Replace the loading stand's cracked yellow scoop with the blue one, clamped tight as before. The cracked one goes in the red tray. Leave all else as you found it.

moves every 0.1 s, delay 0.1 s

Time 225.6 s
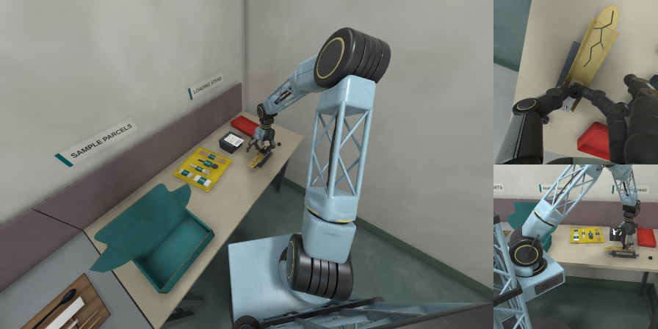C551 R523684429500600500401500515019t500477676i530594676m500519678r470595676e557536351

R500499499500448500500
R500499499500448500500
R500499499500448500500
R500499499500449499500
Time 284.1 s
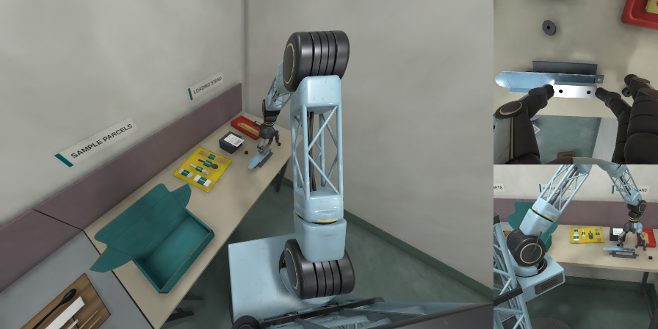C551 R527683435500600500558500581074t500449676i530595676m500546678r470595676e534534350

hold
R500505500
R500509500
R500511500
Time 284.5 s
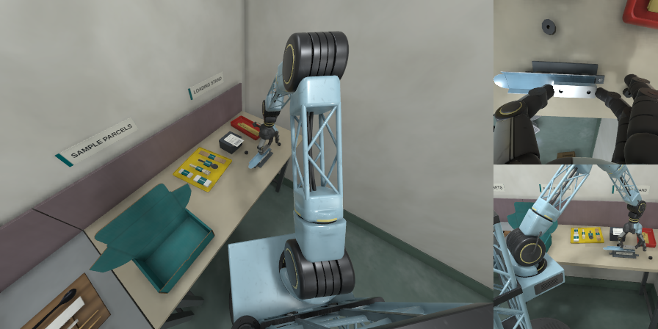C551 R527685435500600500558500581074t500449676i530595676m500546678r470595676e534535351

R500508500
R500505500
hold
hold
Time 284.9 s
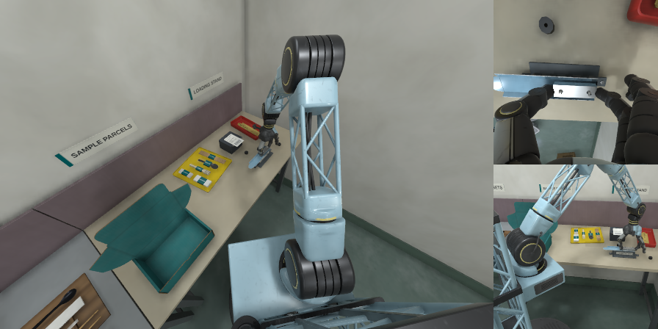C551 R527688435500600499558501581074t500449676i530595676m500546678r470595676e534537353

Rt500507499m500490499
Rt500501500m500499500
Rt500499500m500501500
hold
Rt500499500m500501500
R500500500t500498501
R500495500t500497501m500501500
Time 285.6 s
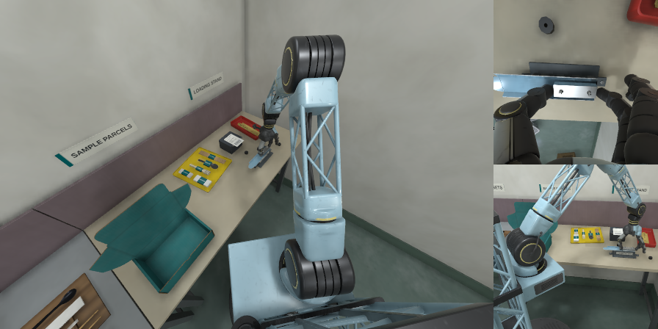C551 R527688435500600499558501581078t500447676i530595676m500549678r470595676e534537353

R500490500m500501500
R500485500t500499500
R500484500t500494500i500514493m500504500r500514493
R500490500t500491499i500520489m500507500r500517491
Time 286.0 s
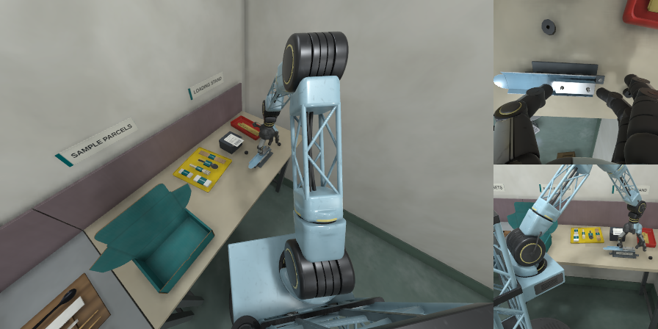C551 R527683435500600500558500581082t500445677i530595676m500550678r470595676e534535351

Rt500490499i500517490m500509500r500517490
R500500500i500515489m500507500r500516489
Ri500512491r500514490
Rt500499500i500509493r500510492
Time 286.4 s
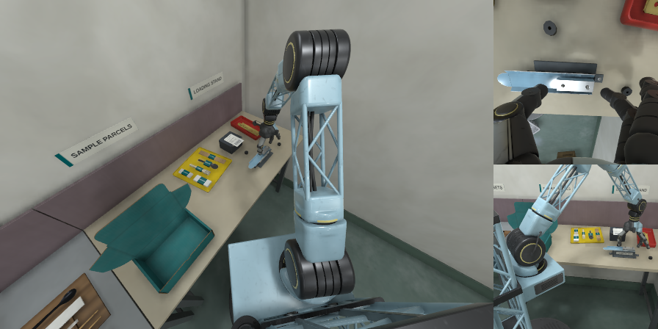C551 R527682435500600500558500581100t500435676i530617663m500558678r470617664e534534350

R500498500t500499500i500505496m500498500r500506495
R499490500t500502500m500494500
R496482500t500506500m500491500
R489484501t500509500m500489500
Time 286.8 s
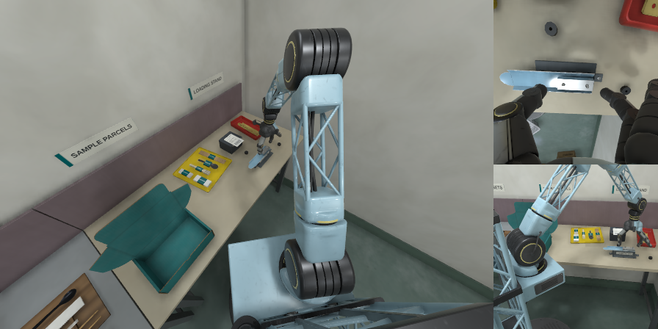C551 R527679435500600500558500581098t500434676i530624657m500556678r470625657e534533349

R481491502t500511500m500488500
R476498503t500511500m500488500
R475500503t500509500m500488500e492503502
R476501503t500508500m500488500
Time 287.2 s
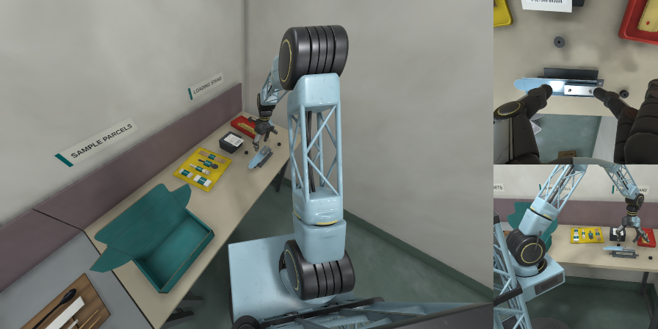C551 R519676436500600500558500581073t500446676i530624657m500542678r470625657e531532347

R476501504t500508500m500488500
R475501503t500510500m500495500
R476501503t500511500m500495500
R476501504t500512500m500498500
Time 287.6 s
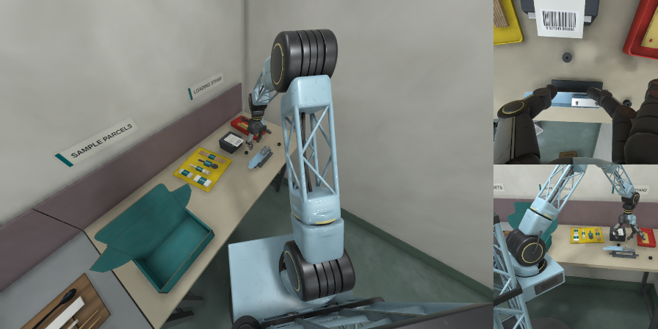C551 R509676437500600500558500581052t500455676i530624657m500531678r470625657e527534348

R476502504t500512500
R477505503t500502499i500499500m500496499r500499501
R480510502t500505499i500496503m500490498r500497503
R486517501i500501499m500500501r500499500
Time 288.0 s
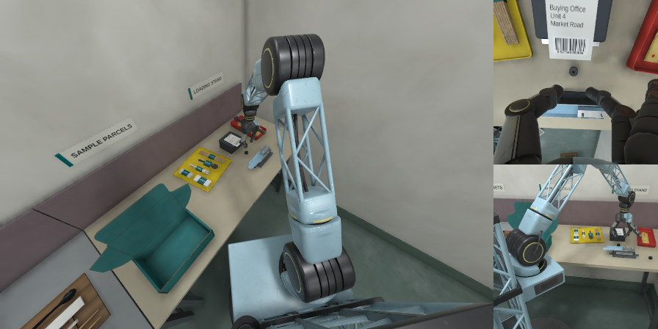C551 R500678438500600500558500581039t500465676i530623658m500527678r470625657e522536350

R492523501t500503500i500502499m500499500
R497525501t500503500m500505501r500502498
R500522501
R500514500
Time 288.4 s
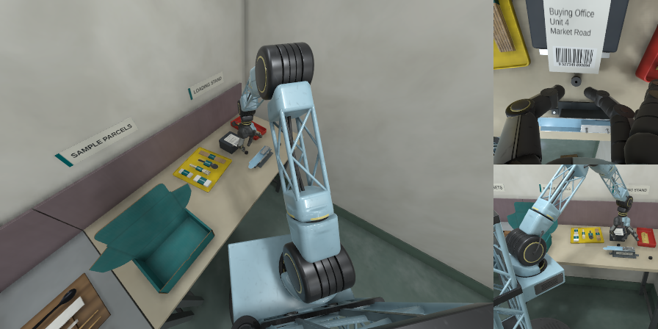C551 R496687439500600499558500581035t500468676i530625657m500526678r470624657e519541354

hold
hold
hold
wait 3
R501511500
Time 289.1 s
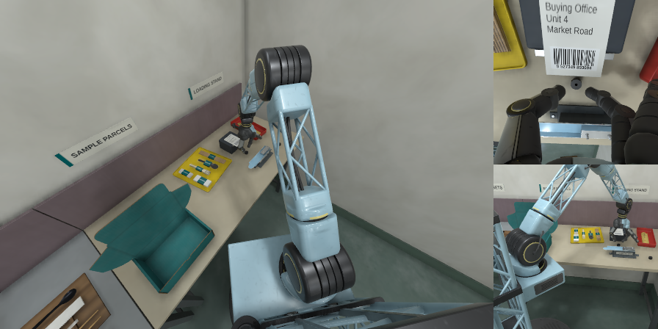C551 R496689439500600500558500581036t500469675i530625657m500528678r470625657e518542355

R502521500
R502523501
R501516501
R500508500
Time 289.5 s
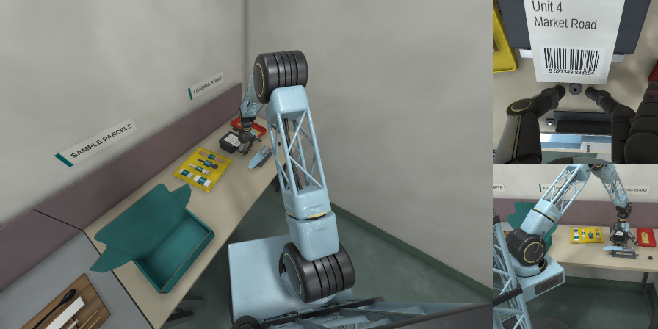C551 R497696439500600500558500581036t500469675i530625657m500528678r470625657e518546358

hold
hold
hold
R500500500t500503500m500497500
Rt500504500m500495500
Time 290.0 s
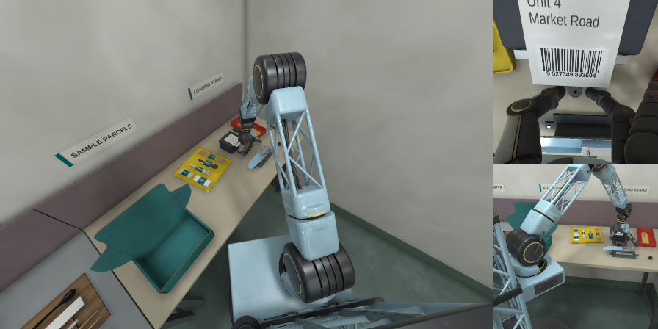C551 R497698439500600500558500581036t500469675i530625657m500528678r470625657e517547359

hold
R500500500500499500500t500504500m500495500
Rt500504500m500495500
R500500500500500500500t500504500
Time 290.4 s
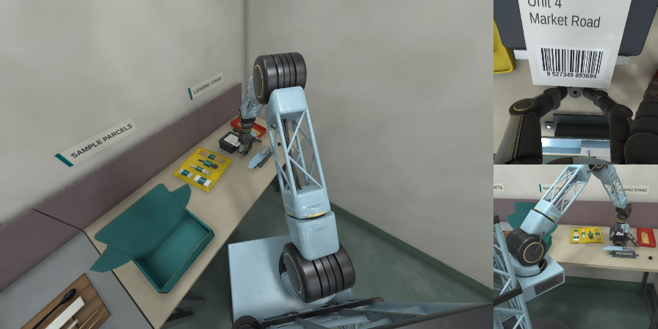C551 R497698439500600500558500582026t500473675i530625657m500522678r470625657e517547359

Rt500504500m500495500
Rt500499500m500499500
Rt500503499i500499501m500493498r500497502
Rt500506498i500495504m500488495r500493506
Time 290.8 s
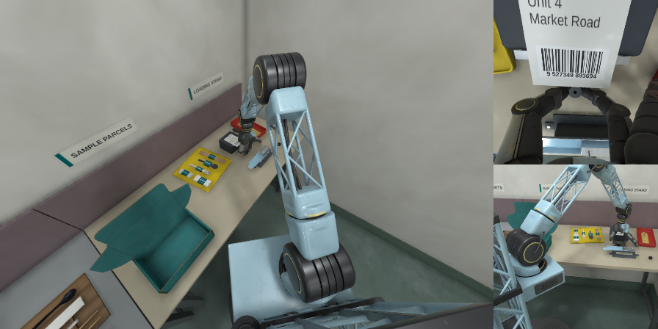C551 R497698439500600500558500582022t500475676i530625657m500520678r470625657e517547359

Rt500509497i500491508m500486494r500493506
Rr500492506
Rt500510497i500492506r500492506
Ri500492506m500488496r500492506
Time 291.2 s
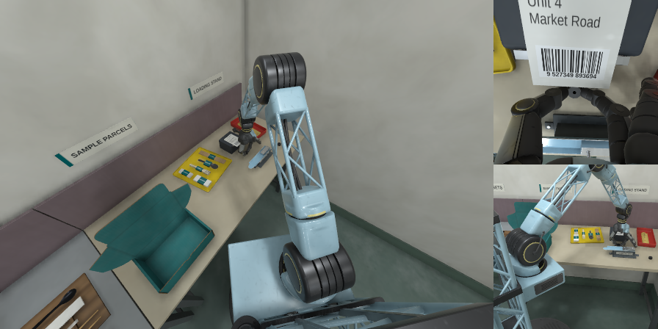C551 R497698439500600500558500582019t500475675i530617664m500518677r470616664e517547359

Ri500492506r500492505
Ri500492505r500492505
Ri500496502m500486495r500492505
R500498500r500492505
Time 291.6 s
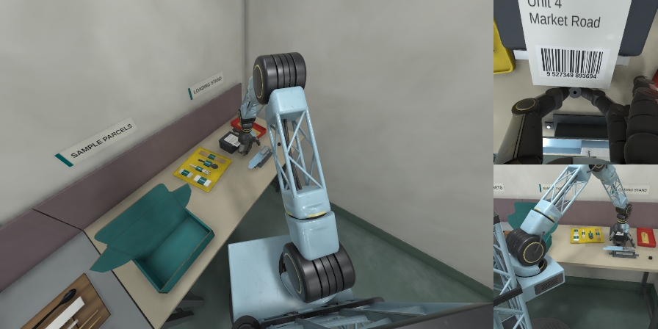C551 R497698439500600500558500582019t500476675i530607671m500519678r470607670e517547359

R500488499i500496502r500492504
R500476499i500494503r500494503
R501463499
R501458500500497500500i500495503r500496502
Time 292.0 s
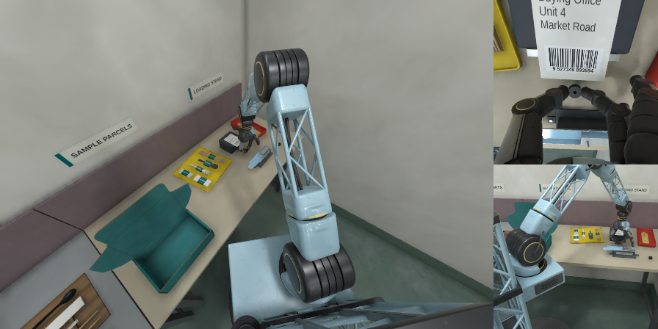C551 R497692439500600500558500582019t500476675i530602673m500519678r470598675e518544357

R501465500500485500500i500495502
R503478499500471500500
R505488498500459500500
R507490497500453500500i500498501
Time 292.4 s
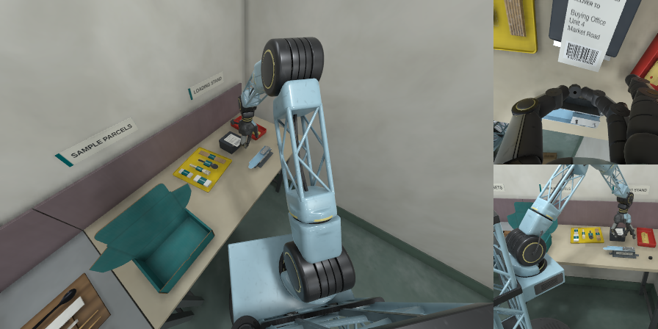C551 R498679439500600500533500594019t500476675i530596676m500519678r470595676e522537351

R508491497500451500500
R510493497500451500500
R511495496500452499500e529498501
R512497495500452499500
